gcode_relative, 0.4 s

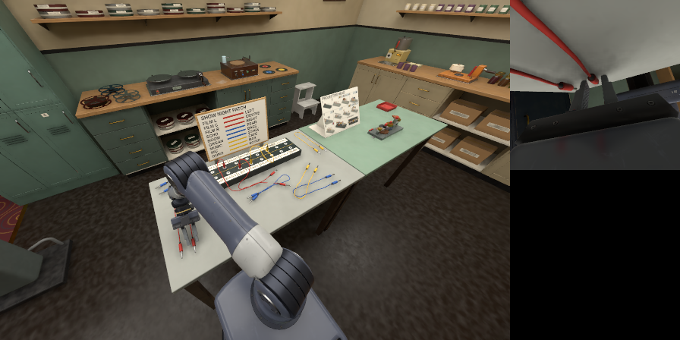R 412 184 19, -77 10 -63, -12 -99 -1, 25. Base. Head -31 45. Camera 11 112 762, 60 -37 -71, -52 -85 0

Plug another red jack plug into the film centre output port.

G91 G1 X0.3 Y0.1 Z-1.0 A0.0 B0.0 C0.0 S0.5
